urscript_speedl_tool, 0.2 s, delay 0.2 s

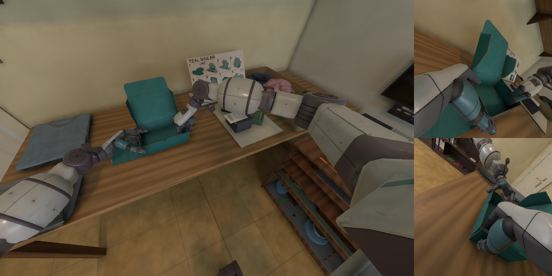R -118 552 520, -2 100 4, -90 0 -43, 3, tips 20 39 153, 25 71 153, 9 56 72. L -318 531 446, 92 35 19, 21 -1 -98, 79, tips 21 8 153, 23 -129 152, 9 -55 93. Base. Camera 591, 0 75 66, 100 0 0

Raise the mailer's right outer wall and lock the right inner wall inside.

speedl(in_tool([0.000, 0.000, 0.000, 0.00, 0.00, 0.00]), a=5) # right
rq_move(223) # right
set_thumb([0.001, -0.012, -0.002]) # right
set_index([-0.001, 0.006, 0.001]) # right
set_middle([0.000, -0.004, 0.040]) # right
speedl(in_tool([0.000, 0.000, 0.000, 0.00, 0.00, 0.00]), a=5) # left
rq_move(115) # left
set_thumb([0.000, 0.000, 0.000]) # left
set_index([-0.002, 0.011, 0.001]) # left
set_middle([0.000, 0.000, 0.000]) # left
set_base([0.000, 0.000, 0.00])
